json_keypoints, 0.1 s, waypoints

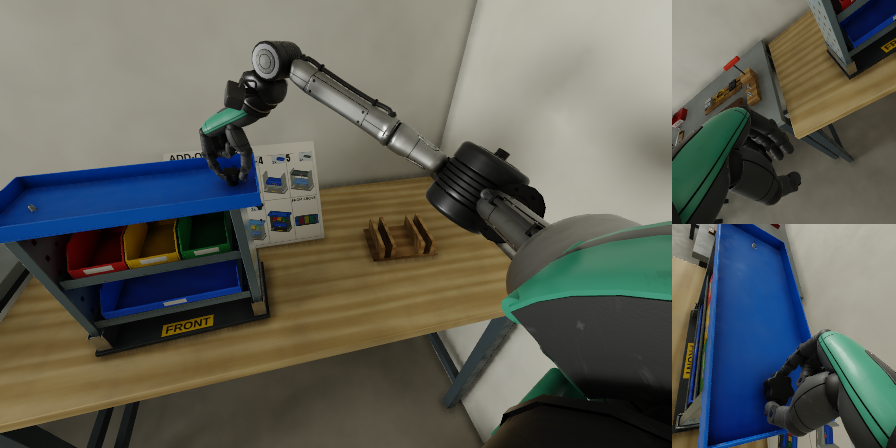R 603 -160 356, 2 4 -100, 75 66 4, 22, tips 16 21 124, 15 71 125, 7 45 69, -10 42 62, -22 41 56. L 404 434 301, -3 1 -100, -98 22 4, 22, tips 15 -28 125, 22 -65 125, 4 -65 125, -13 -65 121, -28 -67 109. Base. Head -34 38. Camera 83 -48 634, 64 -44 -63, -56 -83 1
{"right": {"points": [600.5, -164.7, 476.1, 587.0, -173.6, 355.4, 618.4, -145.6, 357.1], "thumb": [15.8, 20.9, 123.8], "index": [14.7, 71.4, 125.5], "middle": [6.5, 44.7, 68.8], "ring": [-9.6, 41.9, 61.5], "little": [-21.7, 40.6, 56.2]}, "left": {"points": [408.5, 432.7, 420.9, 384.1, 439.0, 301.8, 424.8, 429.9, 300.3], "thumb": [15.4, -28.2, 124.6], "index": [21.5, -64.9, 125.5], "middle": [4.3, -64.9, 125.2], "ring": [-12.8, -65.0, 121.4], "little": [-27.6, -67.4, 109.1]}, "base": [0.0, 0.0, 0.000], "head": [-0.589, 0.662]}

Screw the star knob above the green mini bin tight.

{"right": {"points": [600.4, -164.7, 476.7, 587.8, -172.8, 356.0, 617.3, -146.5, 357.7], "thumb": [-0.5, 23.7, 123.8], "index": [30.1, 68.8, 125.5], "middle": [6.5, 44.7, 68.9], "little": [-21.5, 40.6, 56.3]}, "left": {"points": [408.8, 433.0, 420.7, 384.2, 438.8, 301.6, 424.3, 429.7, 300.0], "middle": [4.4, -63.7, 125.4], "little": [-27.6, -66.8, 109.1]}, "base": [-0.3, 0.7, 0.000], "head": [-0.586, 0.662]}
